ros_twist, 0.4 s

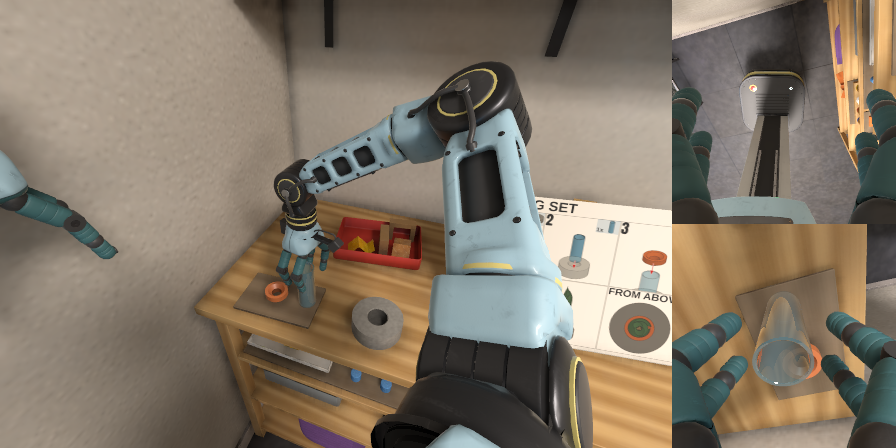R 438 -439 105, 0 0 -100, -5 100 0, 59, tips 19 -37 131, 19 38 131, -19 38 132, -19 -37 131. L 469 -75 371, 0 0 -100, 0 -100 0, 112, tips 19 66 131, 19 -66 131, -19 -66 131, -19 66 131. Base. Head -55 35. Camera 104 -75 582, 47 -67 -58, -82 -57 0

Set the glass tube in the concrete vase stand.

right_twist: {linear: {x: 0.000, y: -0.001, z: -0.003}, angular: {x: 0.00, y: 0.00, z: 0.00}}
right_gripper: {position: 0.059}
right_thumb: {thumb_x: 0.000, thumb_y: 0.000, thumb_z: 0.000}
right_index: {index_x: 0.000, index_y: 0.000, index_z: 0.000}
right_middle: {middle_x: 0.000, middle_y: 0.000, middle_z: 0.000}
right_ring: {ring_x: 0.000, ring_y: 0.000, ring_z: 0.000}
left_twist: {linear: {x: 0.000, y: 0.000, z: 0.000}, angular: {x: 0.00, y: 0.00, z: 0.00}}
left_gripper: {position: 0.112}
left_thumb: {thumb_x: 0.000, thumb_y: 0.000, thumb_z: 0.000}
left_index: {index_x: 0.000, index_y: 0.000, index_z: 0.000}
left_middle: {middle_x: 0.000, middle_y: 0.000, middle_z: 0.000}
left_ring: {ring_x: 0.000, ring_y: 0.000, ring_z: 0.000}
cmd_vel: {linear: {x: 0.000, y: 0.000}, angular: {z: 0.000}}
head: {pan: 0.00, tilt: 0.00}
